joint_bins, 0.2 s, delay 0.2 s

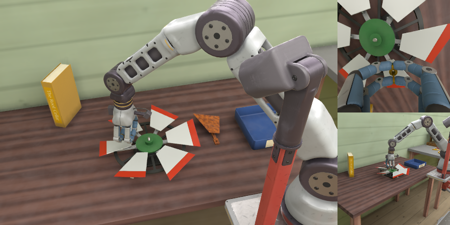R joints -51 38 93 0 46 -107, 684 475 119, 3 3 -100, -93 38 -1, 0, tips 18 -10 130, 18 6 130, -18 8 130, -18 -8 131. Torso joints 372. Base. Camera -147 470 884, 77 -13 -63, -20 -98 -4

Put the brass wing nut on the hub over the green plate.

135 126 136 128 125 135 0 128 128 128 128 128 128 128 128 128 128 128 128 128 128 128 128
